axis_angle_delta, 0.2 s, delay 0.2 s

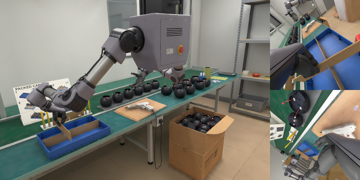R 477 -184 247, -6 98 18, 0 18 -98, 88, tips 15 -5 124, 25 98 125, 5 98 126, -15 98 122, -38 95 107. L 412 449 105, 3 0 -100, -6 100 0, 0, tips 15 -38 125, 21 -50 125, 5 -51 125, -12 -43 56, -28 -40 51. Base. Camera -640 746 605, 72 -62 -29, -66 -75 -4

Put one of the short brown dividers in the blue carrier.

right position: 0.0 0.0 0.0; gripper: 8.8; thumb: 0.0 0.0 0.0; index: 0.0 0.0 0.0; middle: 0.0 0.0 0.0; ring: 0.0 0.0 0.0; little: 0.0 0.1 -0.1
left position: -0.3 0.0 -1.0; rotation: -0.20 0.95 -0.24 0.3; thumb: 0.3 -1.9 -0.7; index: -0.1 0.7 -0.3; middle: 0.0 0.6 -0.3; ring: 0.0 0.0 0.0; little: 0.0 0.0 0.0
base: 0.0 0.0 0.0
